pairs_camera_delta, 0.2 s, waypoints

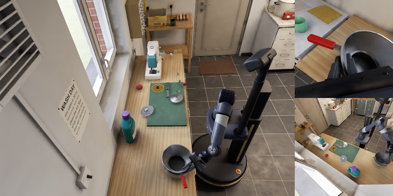R 248 461 1268, -71 62 32, -58 -78 23, 17. Base. Camera 1371, -10 -71 -70

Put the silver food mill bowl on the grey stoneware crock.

position x=+0 y=+0 z=+0 rotation rx=+0.2 ry=-0.3 rz=+0.3 grip=+6 | base forward=+0 left=+0 turn_left=+0.0
